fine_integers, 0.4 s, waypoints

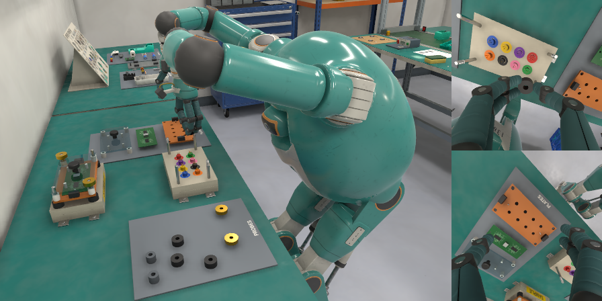R 389 -293 940, 0 0 -100, -71 71 0, 110, tips 0 -64 146, 12 63 147, -12 63 147. L 389 -60 926, -1 3 -100, 32 -95 -3, 17, tips 0 18 145, 12 -16 146, -12 -17 146. Base. Camera 520 891 1347, -21 -86 -46, -96 26 -5
38949,-29256,94007,12029,-28993,46,10961,0,-6396,14560,1151,6276,14696,-1152,6275,14696,38881,-6020,92617,-30695,-5063,60,1749,0,1803,14529,1151,-1598,14641,-1152,-1715,14628,0,0,0

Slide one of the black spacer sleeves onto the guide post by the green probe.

38948,-29247,94011,12032,-28999,36,10973,0,-6385,14584,1151,6299,14700,-1152,6299,14700,37108,-9362,91620,-30665,-5410,87,291,0,1109,14284,1151,-1150,14458,-1151,-1222,14458,1,2,0
